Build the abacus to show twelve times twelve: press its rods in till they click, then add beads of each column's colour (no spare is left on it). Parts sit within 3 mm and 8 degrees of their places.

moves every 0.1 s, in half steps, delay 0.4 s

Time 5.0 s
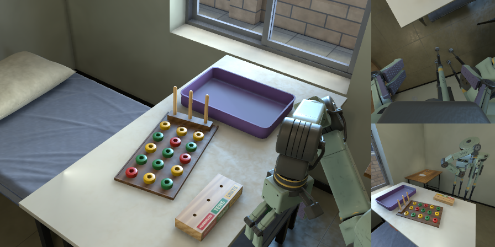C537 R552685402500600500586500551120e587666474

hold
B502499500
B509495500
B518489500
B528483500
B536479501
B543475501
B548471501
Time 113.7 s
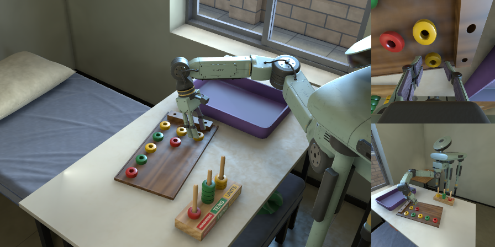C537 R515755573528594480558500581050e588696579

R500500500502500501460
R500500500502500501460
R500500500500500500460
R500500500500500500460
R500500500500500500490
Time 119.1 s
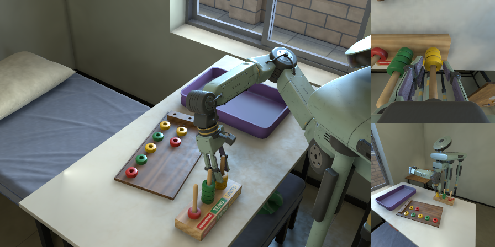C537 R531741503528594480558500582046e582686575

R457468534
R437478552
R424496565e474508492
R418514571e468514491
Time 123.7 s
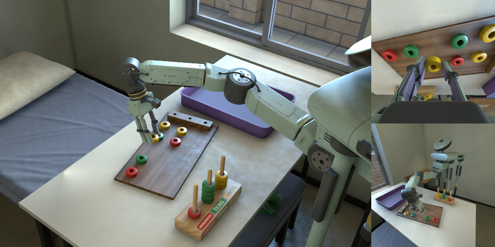C537 R475742551527594481558500581039e548693556

R571456439e550468518
R568454439e547468512
R569452438e545466508
R572452437e543468507
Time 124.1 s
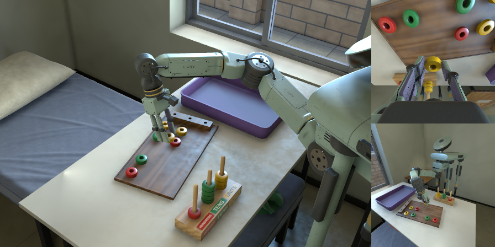C537 R490732538527594481558499582039e562684564

R571456439e541468503
R572458437e533484507
R570468436e523504513
R572486437
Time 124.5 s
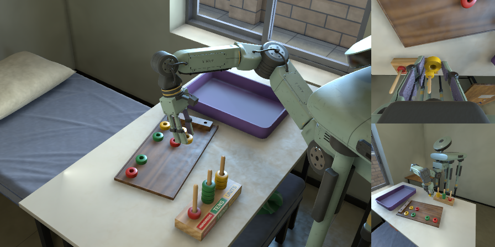C537 R505722525527594481558500581039e573676567

R565502444
R549512458
R526514474e501520510
R509508489
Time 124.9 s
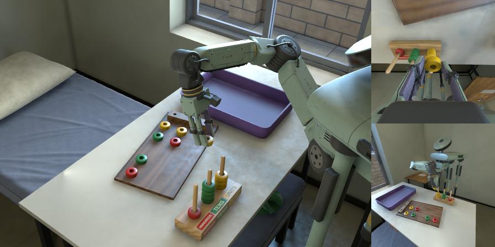C537 R518714514527594481558500581039e580672569

R502502497
hold
hold
hold
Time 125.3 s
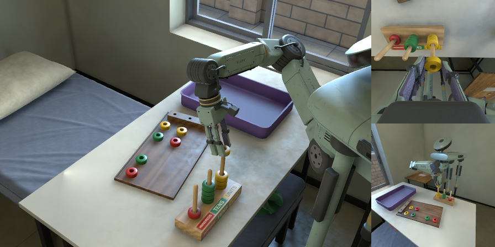C537 R531715503527594481558500581039e584673570

R499514502
R499528502
R499538502
R500546500
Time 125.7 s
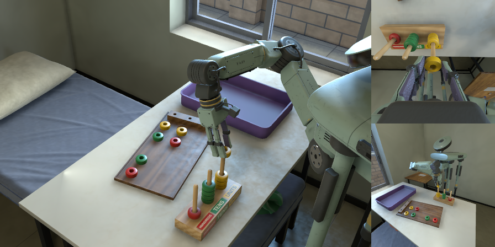C537 R531715503528594481558500581039e583674571

R500562500
R500574500e498528511
R500560500
R500540500
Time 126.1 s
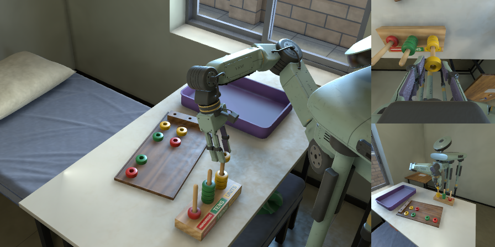C537 R531722503528594480558500581039e583676572

R500518500
hold
hold
R500502500500500500516
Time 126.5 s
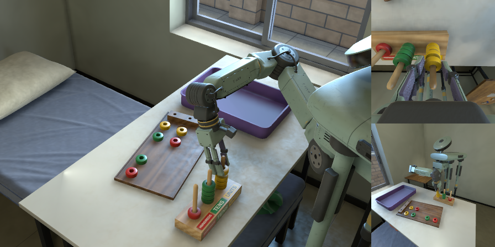C537 R531735503528594480558500582039e582682574

hold
hold
hold
hold
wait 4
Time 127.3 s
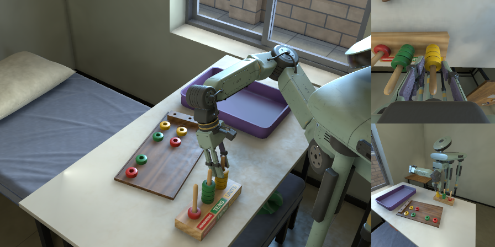C537 R531736503528594481558500581039e582683574

hold
R495490504
R486474510
R474456519
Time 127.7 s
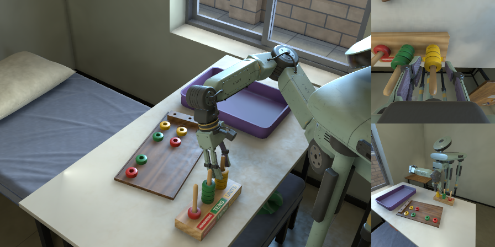C537 R531736503528594481558500581055e582683574

R462442525
R449440534
R441446543e476480482
R437454545e472484481
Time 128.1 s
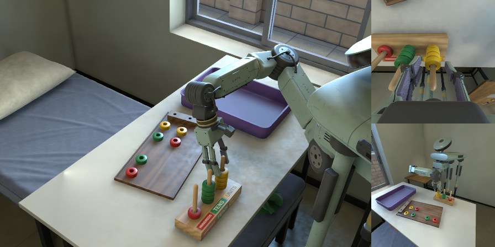C537 R529733504528594480558500581055e582683574

R436458547e467488481
R443466539e472490481
R457474529
R474486519
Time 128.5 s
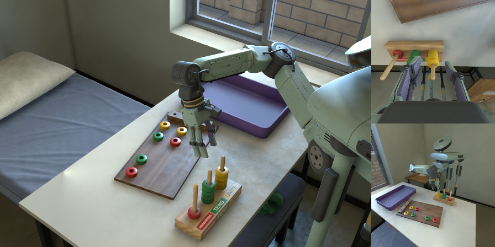C537 R518721512528594480558500581055e578679571

R489494510
hold
hold
hold
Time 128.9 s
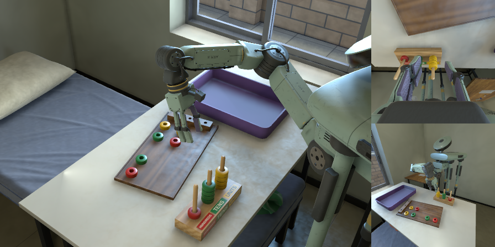C537 R507714519528594480558500581055e571677567

hold
hold
hold
hold
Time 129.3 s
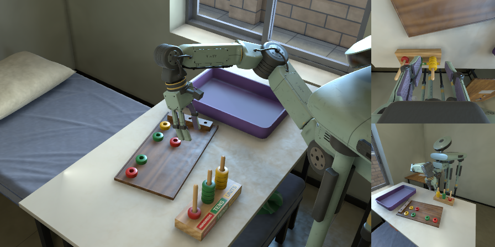C537 R507713520528594480558500581055e571677566

hold
hold
hold
hold
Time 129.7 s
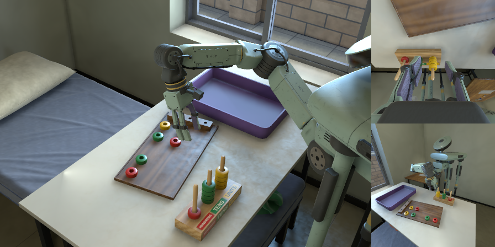C537 R507713520528594481558500581055e571677566

hold
hold
hold
hold
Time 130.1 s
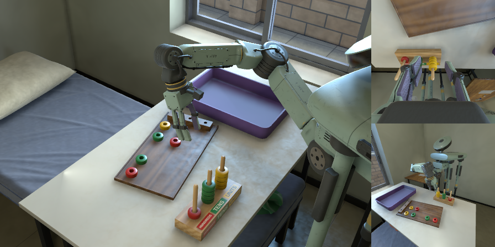C537 R507713520528594481558500581055e571677566

done
